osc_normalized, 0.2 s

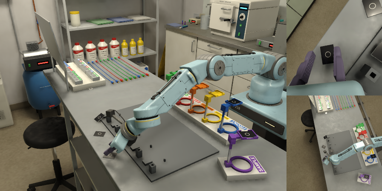R 865 -44 36, 50 -49 -72, -70 -72 0, 41. Base. Camera 1141 680 612, -45 -78 -44, -87 50 -1

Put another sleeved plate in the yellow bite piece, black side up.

[0.000, 0.000, 0.000, 0.000, 0.000, 0.000, -0.15, 0.000, 0.000, 0.000]
